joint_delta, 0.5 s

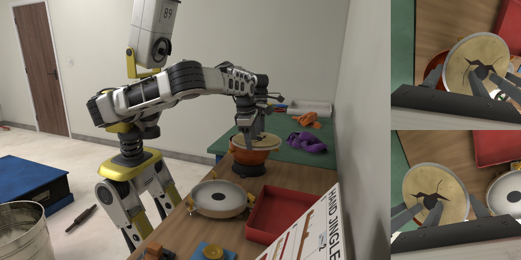R joints 110 2 -105 87 -74 64 81, 425 107 178, 13 22 -97, 2 -98 -22, 63. L joints 119 64 -117 112 -74 71 43, 425 245 177, 12 -23 -97, -3 -97 22, 63. Torso joints 383. Base. Camera 629 -763 504, -43 85 -30, 90 44 -2

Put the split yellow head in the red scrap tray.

R465649488477508511321498 L437249521328550424553498 B500500500
